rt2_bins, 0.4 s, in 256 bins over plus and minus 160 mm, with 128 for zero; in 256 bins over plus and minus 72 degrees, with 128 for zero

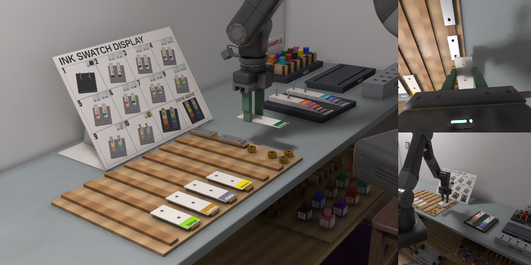R 450 195 92, 0 1 -100, 36 -93 -1, 39. Base. Camera -626 911 566, 82 -43 -37, -48 -88 -4

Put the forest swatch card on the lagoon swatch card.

0 174 64 128 128 129 126 188 128 128 128
